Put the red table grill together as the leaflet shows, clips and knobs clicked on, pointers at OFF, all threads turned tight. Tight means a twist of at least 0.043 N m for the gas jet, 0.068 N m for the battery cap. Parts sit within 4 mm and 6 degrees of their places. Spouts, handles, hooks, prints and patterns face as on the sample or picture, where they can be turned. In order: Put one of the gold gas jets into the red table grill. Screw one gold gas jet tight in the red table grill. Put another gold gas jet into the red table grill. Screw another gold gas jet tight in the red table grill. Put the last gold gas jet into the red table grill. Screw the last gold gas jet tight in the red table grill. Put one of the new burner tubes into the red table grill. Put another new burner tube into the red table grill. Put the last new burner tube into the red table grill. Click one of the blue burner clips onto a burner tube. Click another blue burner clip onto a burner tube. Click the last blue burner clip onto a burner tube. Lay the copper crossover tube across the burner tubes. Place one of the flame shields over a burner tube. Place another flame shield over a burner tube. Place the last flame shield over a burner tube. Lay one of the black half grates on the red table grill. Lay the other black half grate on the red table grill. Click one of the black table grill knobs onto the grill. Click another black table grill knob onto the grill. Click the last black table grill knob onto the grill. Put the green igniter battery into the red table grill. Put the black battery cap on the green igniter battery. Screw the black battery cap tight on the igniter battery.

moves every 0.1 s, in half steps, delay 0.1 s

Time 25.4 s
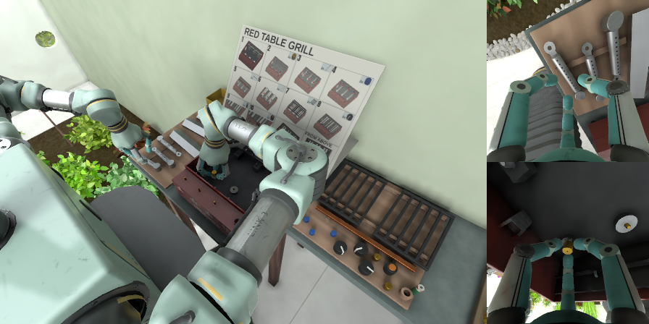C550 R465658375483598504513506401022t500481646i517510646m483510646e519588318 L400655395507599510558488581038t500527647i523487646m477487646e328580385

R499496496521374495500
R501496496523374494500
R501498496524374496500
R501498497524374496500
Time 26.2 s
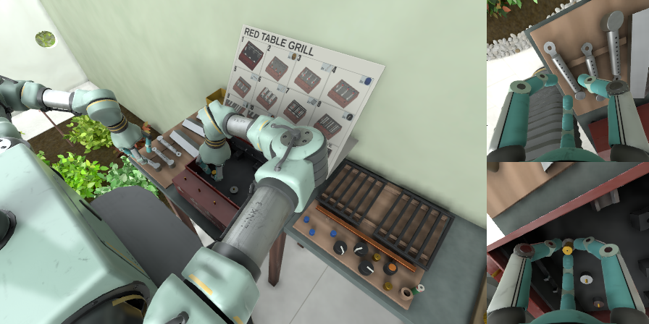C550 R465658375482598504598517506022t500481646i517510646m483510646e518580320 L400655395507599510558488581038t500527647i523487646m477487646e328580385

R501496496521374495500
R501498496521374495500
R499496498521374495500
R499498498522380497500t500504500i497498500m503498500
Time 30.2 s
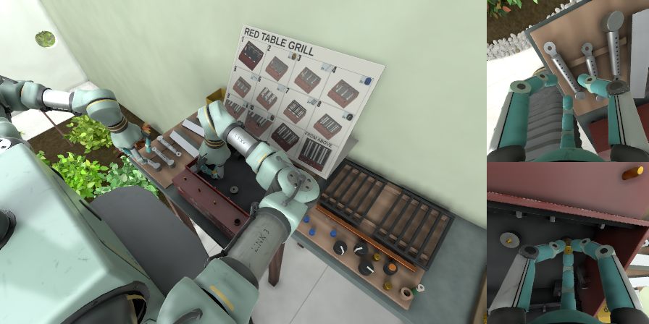C550 R465658375483598503456489589010t500487646i512507646m489507646e516606315 L400655395507599510558488581038t500527647i523487646m477487646e328580385

hold
Rt500510495i487493492m513491492
Rt500503499i495497498m504497498
R499496498502498499500t500499500i501500500m499500500
Rt500498500i502501500m498501500
R499498496502490499500t500497499i503501499m497501499
R501498496508456499500i502501499m498501499
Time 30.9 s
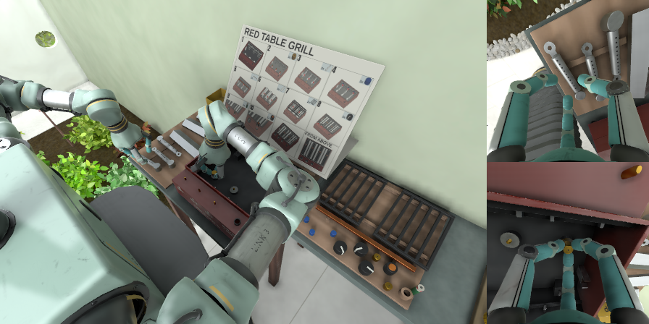C550 R465658375483598504454489588016t500484646i514508646m487508646e517605315 L400655395507599510558488581038t500527647i523487646m477487646e328580385

R501498496516416497500t500498500i502501500m498501500e505486502
R501498497520388497500t500498501m498501501
R499498496522380497500t500498501m498501501
R501498497521378495500t500498501
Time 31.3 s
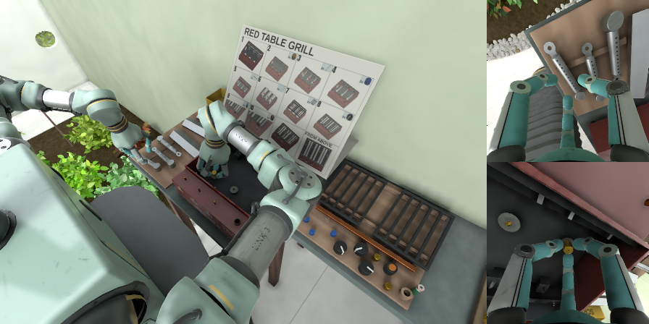C550 R465658375482598504418483554020t500482646i516509646m485509646e518602316 L400655395507599510558488581038t500527647i523487646m477487646e328580385

R501496497523376494500i501501500m498500500
R499496498521376495500
R499498496522376497500m499500500
R499498496522376497500
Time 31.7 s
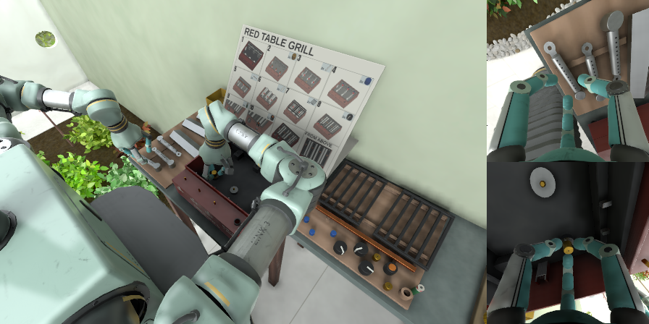C550 R465658375483598503406484471023t500481647i517510646m483510646e519596317 L400655395507599510558488581038t500527647i523487646m477487646e328580385

R501498496524376496500
R501496497523376494500
R501496497523378494500
R499496498521378495500
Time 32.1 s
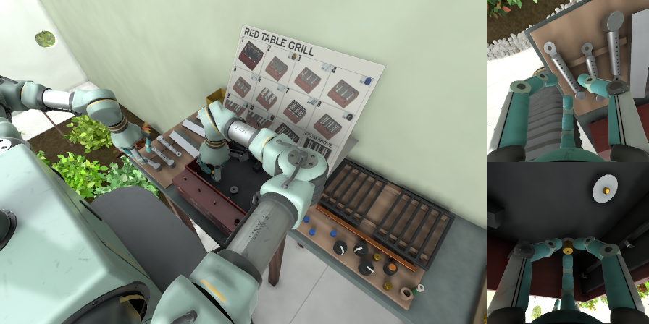C550 R465658375483598504444493417023t500481647i517510646m483510646e519590318 L400655395507599510558488581038t500527647i523487646m477487646e328580385

R499498496521376495500
R499498496522376497500
R501496497522376497500
R501496497522376497500
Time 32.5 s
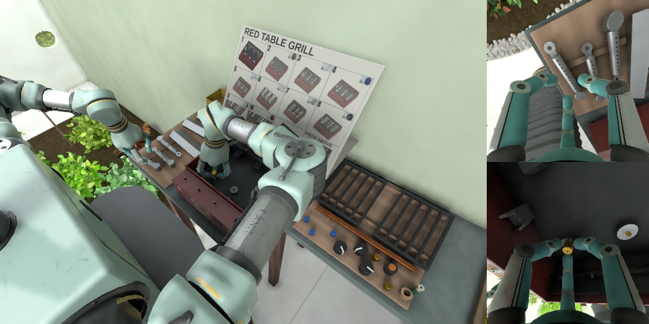C550 R465658375482598504516506402023t500481647i517510646m483510646e519586319 L400655395507599510558488581038t500527647i523487646m477487646e328580385

R501496497523376494500
R501498496523376494500e494490506
R499498496524376496500
R499498496522376497500t500499500
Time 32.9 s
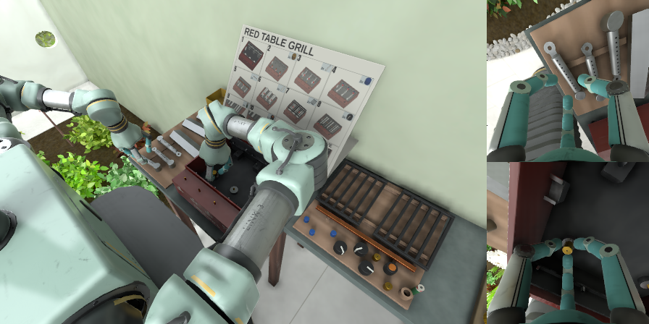C550 R465658374483598504585517450023t500481647i517510646m483510646e519583319 L400655395507599510558488581038t500527647i523487646m477487646e328580384

R501496497521376495500
R501496497521376495500
R501498497521376495500
R499496498524376496500
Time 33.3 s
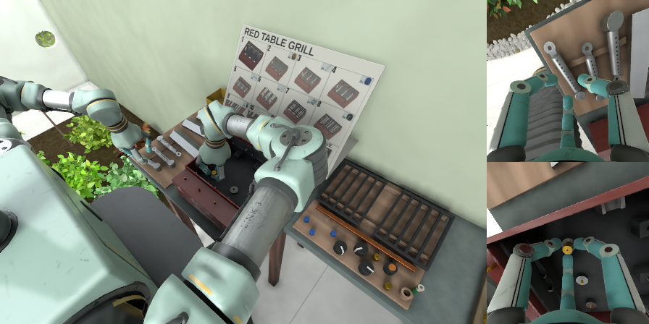C550 R465658375483598503597517515023t500480647i517510646m483510646e518580320 L400655395507599510558488581038t500527647i523487646m477487646e328580384

R499498496524378496500
R499498496522376497500
R501498496520384495500t500504500i497498500m503498500
R501496497514420497500t500505500i496498500m504498500
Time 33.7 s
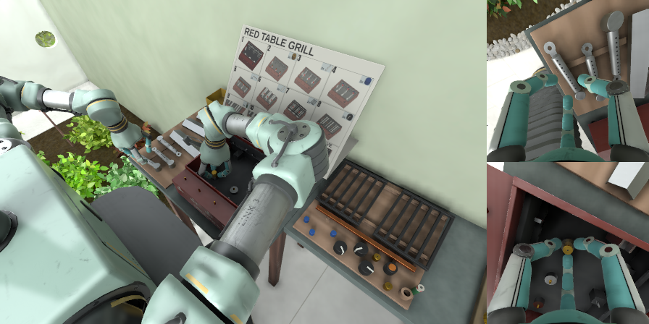C550 R465658375482598504560508580023t500480647i517510646m483510646e518577320 L400655395507599510558488581038t500527647i523487646m477487646e328580384

R499496498508460497500t500505500m504498500
Rt500505500i496498500m504498500
R499498496500506500500t500503500i496498500m504498500
R501498496492544503500t500500499i496498500m500501500
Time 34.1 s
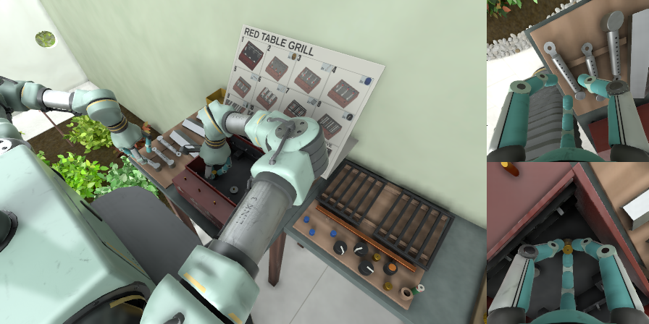C550 R465658375483598504537503593014t500485647i513508647m487507647e517577320 L400655395507599510558488581038t500527647i523487646m477487646e328580384

R501498497484584503500t500506497i494496496m507496496
R501498497480612505500t500512494i487492491m514491491
R499498496479622505500t500515493i483491489m517489489
R501498496479624505500t500516492i482491489m517489489e503520497
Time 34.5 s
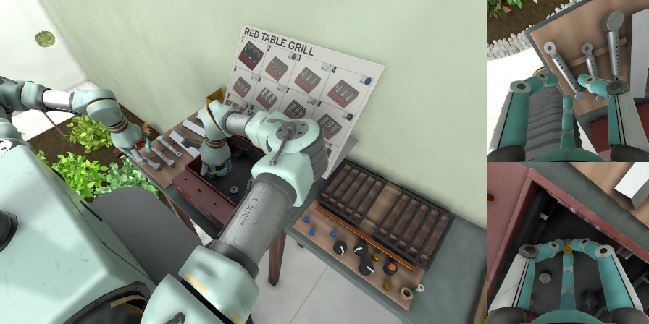C550 R465658375482598504582513555011t500486646i512506646m489507646e518578320 L400655395507599510558488581038t500527647i523487646m477487646e328580384

R501496496479626505500
R501496496478626503500t500515492
R501498497478624503500
R499496498479624505500
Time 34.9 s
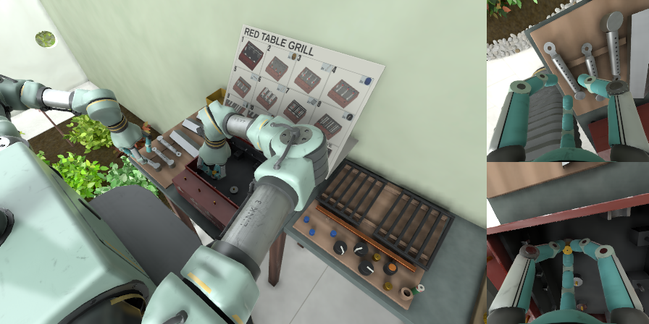C550 R465658375483598504597518481010t500487646i511506645m489507646e518581319 L400655395507599510558488581038t500527647i523487646m477487646e328579385

R501496496479624505500
R501496496479624505500
R499496496477624506500
R499496496477626506500e499528498
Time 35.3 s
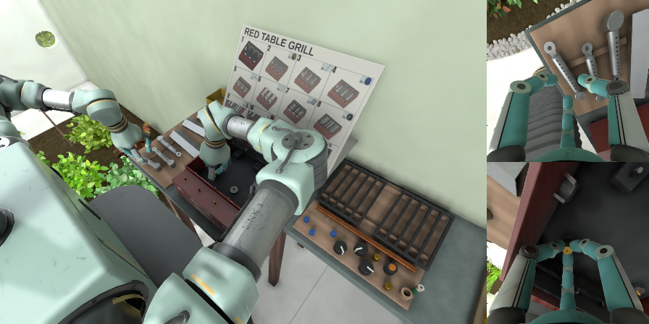C550 R466658375483598504563514423010t500487646i511506645m488507646e519584319 L400655395507599510558488581038t500527647i523487646m477487646e328579385

R499496496479626505500i485492491m518488488
R499496496479624505500
R499496496479624505500
R499496496479624505500
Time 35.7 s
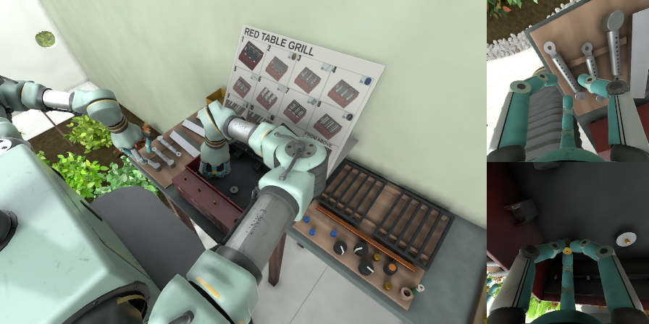C550 R466658375483598504491502400010t500487646i510507645m488507647e519589318 L400655395507599510558488580038t500527647i523487646m477487646e328580384

R499496496479624505500
R499496496477624506500
R499496498477624506500
R499496498479624505500i485490491m519487486
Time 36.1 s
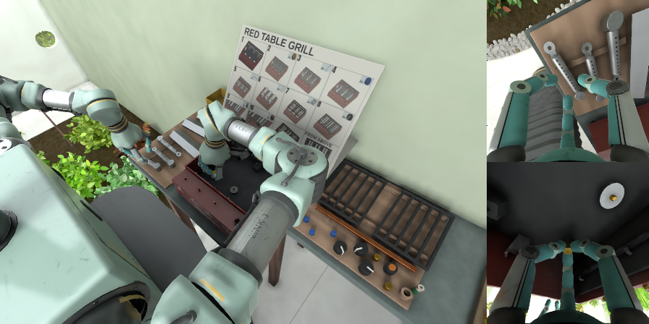C550 R466658375483598503419488443010t500488646i510507645m488507647e519593317 L400655395507599510558488581038t500527647i523487646m477487646e328580384

R499496498479624505500e492536496
R499496496479624505500
R499496498479626507500
R499496498479626505500
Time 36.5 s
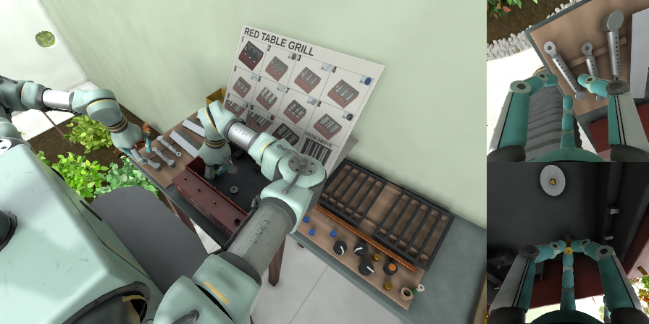C550 R466658374483598503402483507010t500488645i511508646m488507647e518599316 L400655395507599510558488581038t500527647i523487646m477487646e328580384

R499496498479624505500
R499496498479624505500t500513494i483489489
R499496498480616505500
R499496498487582505500
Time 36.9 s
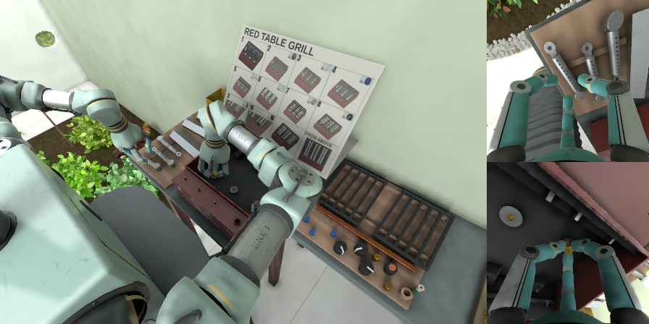C550 R465658374483598503435486575010t500488646i512507646m488507646e517604316 L400655395507599510558488581038t500527647i523487646m477487646e328580384

hold
hold
R499496498500502500500m518489488
hold
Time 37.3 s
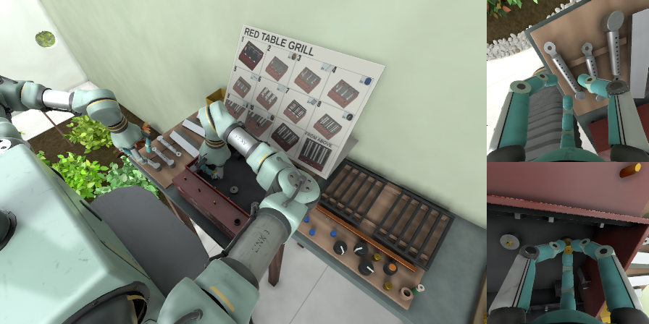C550 R465658375482598503458489590010t500487646i512507646m488506646e517606315 L400655395507599510558488581038t500527647i523487646m477487646e328580385

Rt500510495i487492492m514492491
Rt500504499i495497498m505497498
Rt500499500i501500500m499500500
R501498497503498501500t500498500i502501500m498501500
R501500497503490501500t500497499i503502499m497501499
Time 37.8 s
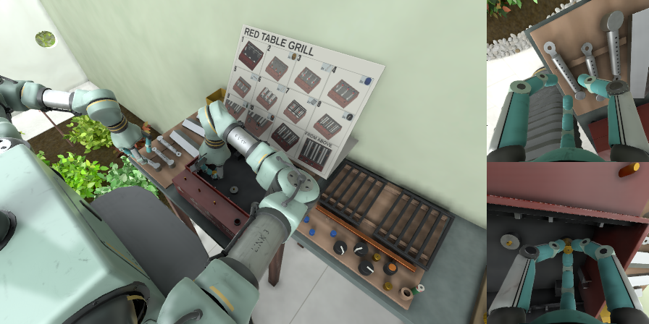C550 R465658375483598503458489590014t500485647i513508647m487507647e517606315 L400655395507599510558488581038t500527647i523487646m477487646e328580385

R501500496510452499500t500497499m497502499
R501498496516410497500m498501500
R501496496521380495500t500498500i502501500
R501496497523370494500t500499501m499501501
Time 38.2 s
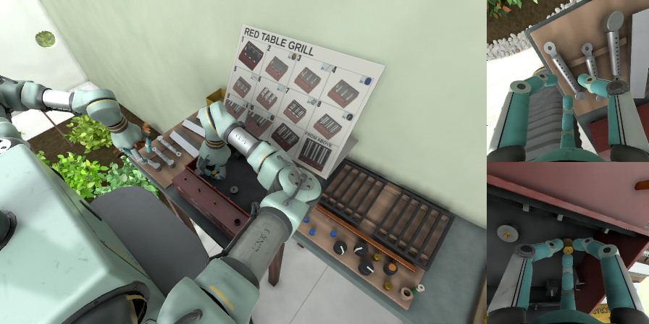C550 R465658375482598504429485569020t500482646i515509646m484508646e518602316 L400655395507599510558488581038t500527647i523487646m477487646e328580385

R499498498523368494500t500499501
R499498498524368496500
R499498496524366496500
R501496497526366495500
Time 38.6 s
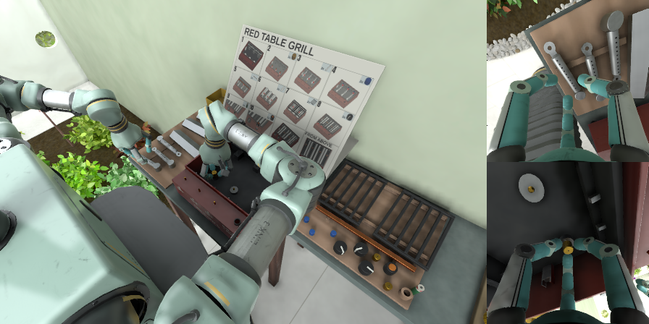C550 R465658375482598503403483484022t500481647i516510646m484509647e519596317 L400655395507599510558488581038t500527647i523487646m477487646e328580385

R501496496525366493500
R501496497523368494500e496476508
R499498496523368494500
R499498498524368496500
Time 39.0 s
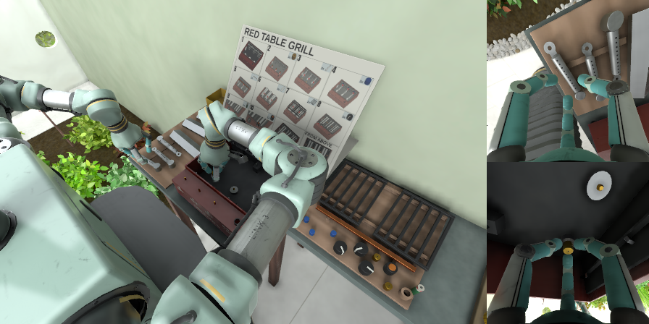C550 R465658375483598504446494416022t500481647i516510646m484509647e519591318 L400655395507599510558488581038t500527647i523487646m477487646e328580385

R501498496524366496500
R501496497524366496500
R501496496523366494500
R499496498525368493500
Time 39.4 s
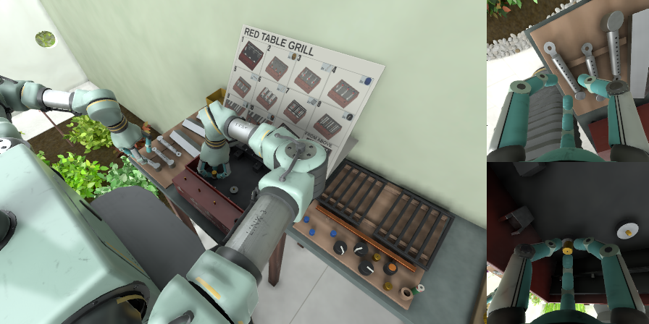C550 R466658375482598503515506401022t500481647i516510646m484509647e519586319 L400655395507599510558488581038t500527647i523487646m477487646e328580385

R499498496526368495500
R501498496524374496500t500504500i497498500m504498500
R501498496516412497500t500505500
Rt500505500i497498500m505498500
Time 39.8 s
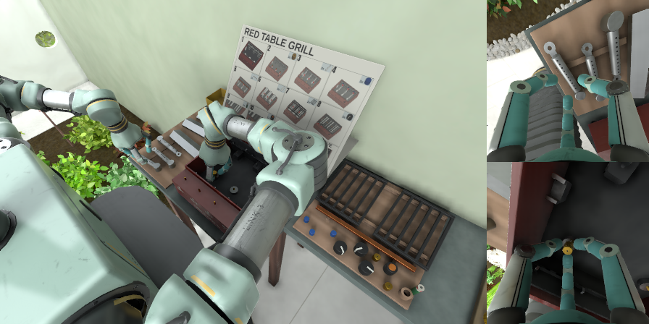C550 R465658374482598504580517443019t500483647i515509646m485508647e519582319 L400655395507599510558488581038t500527647i523487646m477487646e328580385

R499496498t500501500i496498500m505497500
R501496497498508501500m501500500
R501498497492548503500t500502499i500499500m502499499
R501498497484590503500t500508497i494496496m509495495
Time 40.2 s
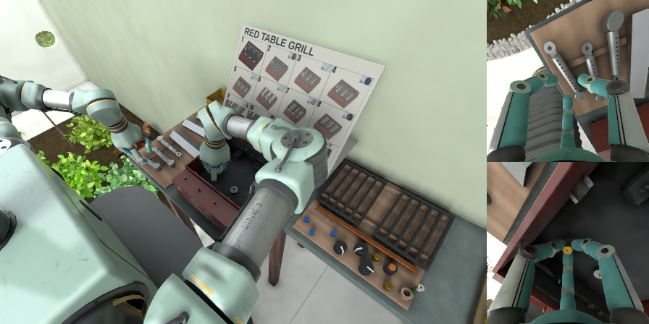C550 R465658375483598504584517449014t500484647i513508647m487508648e519582319 L400655395507599510558488581038t500527647i523487646m477487646e328580385

R499498498479620505500t500512494i488493492m515491491
R499496498477630506500t500513494i486493492m515490491e501530496
R501496497477634506500t500513493i485493491m517489489
R501496496476634504500t500514493i484492491m518488488
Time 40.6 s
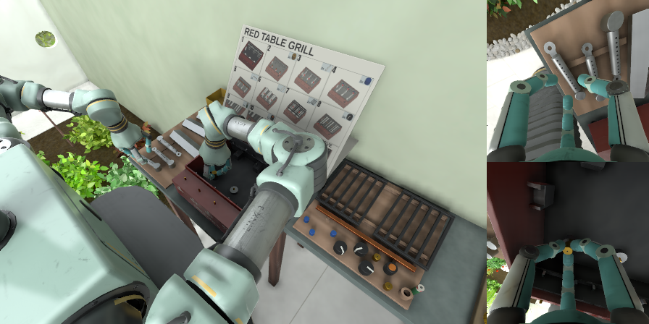C550 R465658375482598504530509405011t500487646i512506645m488507647e519587318 L400655395507599510558488581038t500527647i523487646m477487646e328580385

R501496496476634504500i483491490m519487487
R501496496476632504500t500514493
R499496496477632506500i483492490
R499496496477634506500
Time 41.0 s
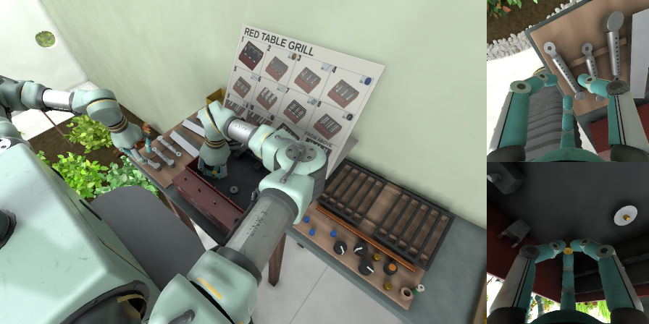C550 R466658375483598504450495413010t500488646i512506645m489508647e519591318 L400655395507599510558488581038t500527647i523487646m477487646e328580385

R499496496477634506500
R499496496477634506500
R499496496477632506500
R499496496477632506500
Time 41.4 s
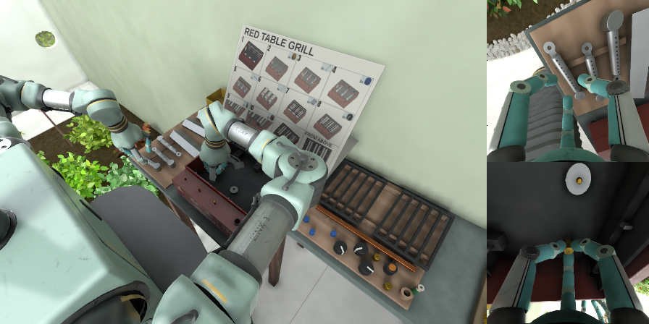C550 R466658375483598504402484489010t500488646i512507646m489508647e519596317 L400655395507599510558488581038t500527647i523487646m477487646e328580385

R499496496477634506500t500512494i482491489m519485486
R499496498477634506500e488542496
R499496498477634506500
R499496498477626508500i481492488
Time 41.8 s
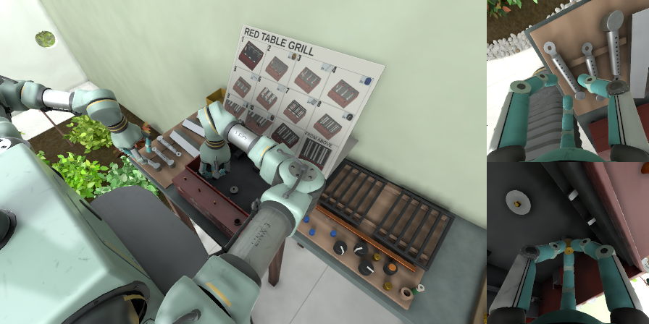C550 R466658374483599504420484558010t500488646i513507646m489508647e518603316 L400655395507599510558488581038t500527647i523487646m477487646e328580384

R499496498485588505500
hold
Ri479493488m517485488
hold
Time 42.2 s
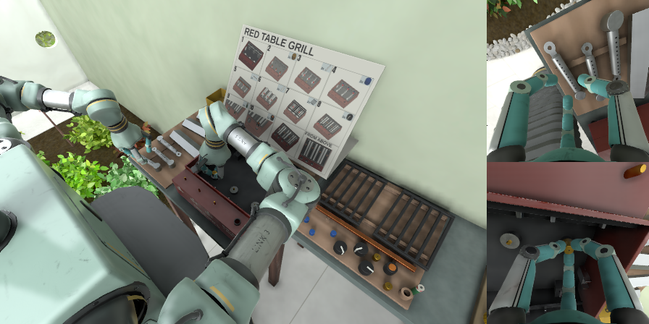C550 R466658374483598503457489590010t500488646i513506646m490508646e517606315 L400655395507599510558488581038t500527647i523487646m477487646e328580384

hold
Rt500506497i489496494m509492494
Rt500501500i500500499m501500500
Rt500499500i501501500m499501500
R499498498503490501500t500498500i502502500m498501500
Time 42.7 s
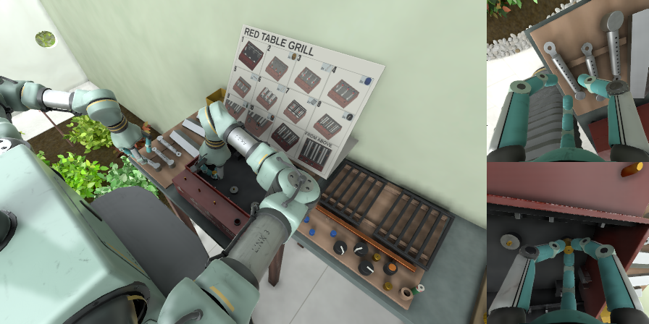C550 R466658375483598504457489590013t500486646i514507647m489509647e517606315 L400655395507599510558488581038t500527647i523487646m477487646e328580384

R499498498508456499500t500497499i503502499m497501499
R499498496516416497500i503502500
R501498497520388495500t500498500i502501500m498501500
R501498496521378495500
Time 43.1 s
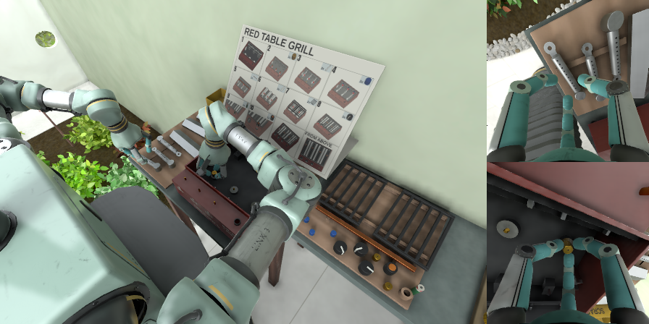C550 R465658375482598504425484564019t500483646i517509647m486510646e518603316 L400655395507599510558488581038t500527647i523487646m477487646e328580384

R501498497521376495500t500499501m498500501
R501498496522376497500t500498500m498500500
R501496497522376497500t500498500i500501500
R501496496524376496500t500499500
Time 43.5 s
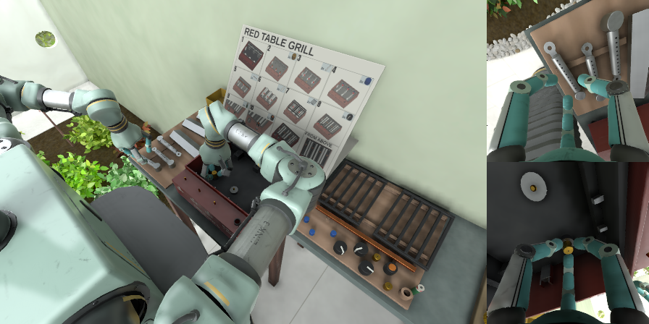C550 R466658375482598503403483482022t500481646i517509647m484510646e519597317 L400655395507599510558488581038t500527647i523487646m477487646e328580384

R499496496523376494500m499500500
R499498496523376494500
R499498498521376495500
R501498497521378495500
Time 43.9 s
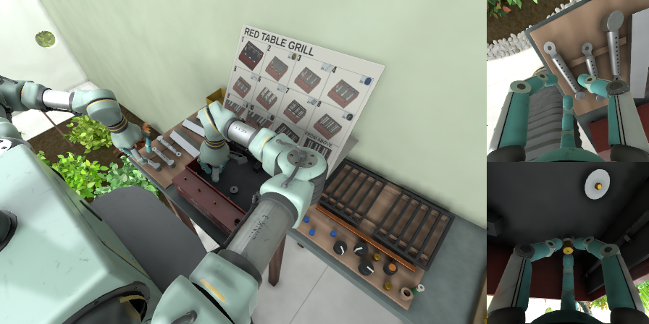C550 R465658375483598503443493418022t500481646i517510647m484510646e519591318 L400655395507599510558488581038t500527647i523487646m477487646e328580384

R501496497522378497500
R499496496522376497500
R499496496522376497500
R499496496523376494500
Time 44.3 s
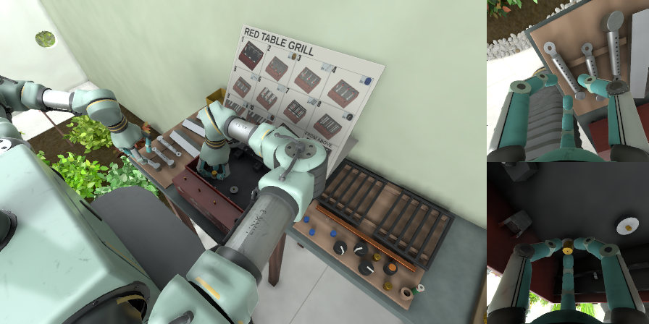C550 R465658375482598503505504400022t500481646i517510647m484510646e519586319 L400655395507599510558488581038t500527647i523487646m477487646e328580384

R501498497523376494500
R501498497521382495500t500503500i496498500m503498500
R501498497514418497500t500504500m503497500
Rt500504500i496497500m503497500
